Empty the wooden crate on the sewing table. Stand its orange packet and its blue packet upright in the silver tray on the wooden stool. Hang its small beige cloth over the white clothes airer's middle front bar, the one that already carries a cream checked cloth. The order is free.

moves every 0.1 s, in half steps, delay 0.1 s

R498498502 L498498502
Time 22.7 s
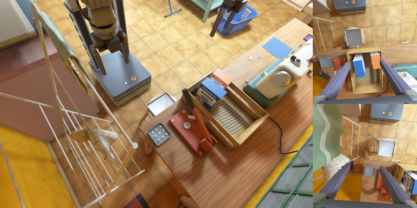C563 R472612337500600500579500562080e461549359 L577612393500600500578500562080e561549412

R500500502 L498500502
R500508502e500512500 L500508502e500512500
R500522502e500524500 L500522500e500524500
R498534502e500538500 L500534500e500538500
R498546500e500544500 L498546502e500544500
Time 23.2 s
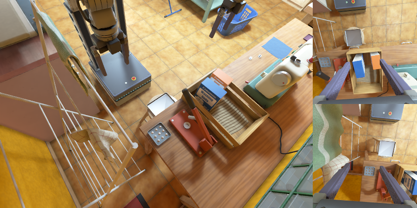C563 R472614337500600500579500562080e461551359 L577614393500600500578500562080e561551412

R498554500e500548500 L498554502e500548500
R500558502e500550500 L498558502e500550500
R500560502e500548500 L500560500e500548500
R500560502e500548500 L500560502e500548500
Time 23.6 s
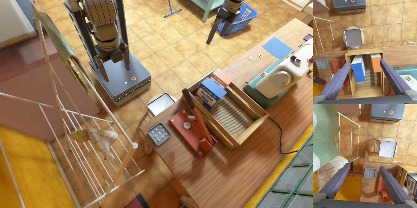C563 R472623337500600500579500562080e461560359 L577623393500600500578500562080e561560412

R498558502e500548500 L500560502e500548500
R498558502e500548500 L498558502e500548500
R498560502e500548500 L498560502e500548500
R500558500e500548500 L498558502e500548500
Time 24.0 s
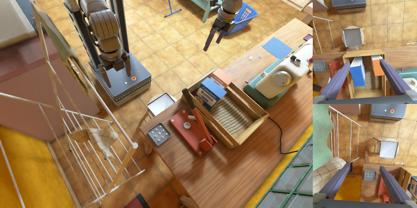C563 R472633337500600500579500562080e461570359 L577633393500600500578500562080e561570412

R500560500e500548500 L500560500e500548500
R500558502e500548500 L500558500e500548500
R498560502e500548502 L500560500e500548500
R498560502e500548500 L498560502e500548500
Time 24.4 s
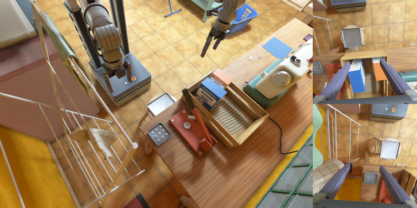C563 R472643337500600500579500562080e461580359 L577643392500600500578500562080e561580412

R498558502e500548500 L498558502e498548500
R500556502e500548500 L498556502e500548500
R500550502e500548500 L500550502e500548500
R500540500e500542500 L500540502e500542500
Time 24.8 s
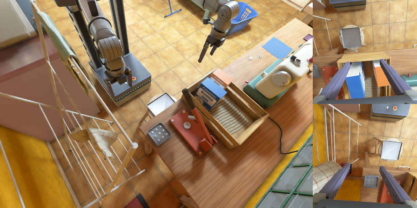C563 R472653337500600500579500562080e461590359 L577653393500600500578500562080e561590412

R498524500e500526500 L500524502e500526500
hold
hold
hold
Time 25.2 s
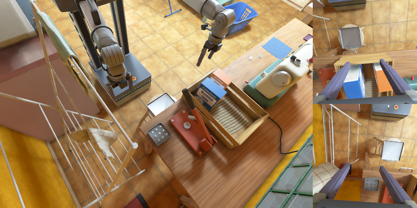C563 R472659337500600500579500562080e461596359 L577659393500600500578500562080e561596412

hold
R492498524 L502498487
R480498548 L507498472498498498500
R467498579 L514498453495496497500
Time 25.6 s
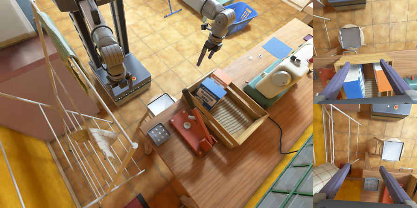C563 R472659338500600500579500562080e460596360 L577659392500600500578500562080e562596412

R458498597 L518496442495496497500
R455498612 L519498436495494497500
R455498612 L521498433495494497500
R453498612 L521496433495494495500
